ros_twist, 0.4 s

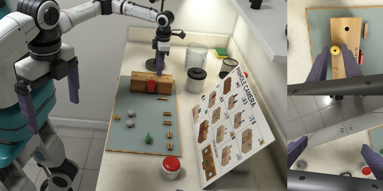R 312 -195 331, 0 0 -100, 29 96 0, 128. L 481 451 109, 0 0 -100, 31 -95 0, 30. Base. Camera 612 -649 789, -14 79 -60, 97 23 8

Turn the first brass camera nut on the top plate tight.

right_twist: {linear: {x: 0.000, y: 0.000, z: 0.000}, angular: {x: 0.00, y: 0.00, z: 0.00}}
right_gripper: {position: 0.128}
left_twist: {linear: {x: 0.000, y: 0.001, z: 0.001}, angular: {x: 0.00, y: 0.00, z: 2.23}}
left_gripper: {position: 0.030}
cmd_vel: {linear: {x: 0.000, y: 0.000}, angular: {z: 0.000}}
